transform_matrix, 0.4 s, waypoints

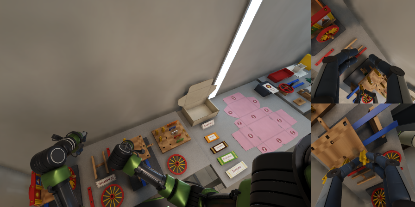R 373 76 1003, -4 -2 -100, -98 19 3, 8, tips 0 -13 145, 12 14 147, -12 10 145. L 443 298 1121, 32 14 -94, 84 -50 22, 26, tips 0 22 145, 12 -20 146, -12 -21 146. Base. Head -10 51. Camera 107 -12 1793, 61 -11 -78, -17 -98 0
right matrix: -0.190 -0.981 -0.038 0.373 -0.981 0.191 -0.020 0.076 0.027 0.033 -0.999 1.003; gripper: 0.008; thumb: 0.000 -0.013 0.145; index: 0.012 0.014 0.147; middle: -0.012 0.010 0.145
left matrix: 0.435 0.840 0.324 0.443 0.857 -0.497 0.137 0.298 0.276 0.218 -0.936 1.121; gripper: 0.026; thumb: 0.000 0.022 0.145; index: 0.012 -0.020 0.146; middle: -0.012 -0.021 0.146
base: 0.000 0.000 0.000
head: -0.174 0.897

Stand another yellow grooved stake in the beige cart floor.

right matrix: -0.188 -0.981 -0.043 0.373 -0.982 0.189 -0.021 0.076 0.028 0.038 -0.999 0.988; gripper: 0.000; thumb: 0.000 -0.006 0.143; index: 0.012 0.005 0.144; middle: -0.012 0.009 0.145
left matrix: 0.435 0.840 0.324 0.443 0.857 -0.497 0.137 0.299 0.276 0.218 -0.936 1.121; gripper: 0.025; thumb: 0.000 0.021 0.145; index: 0.012 -0.021 0.146; middle: -0.012 -0.019 0.146
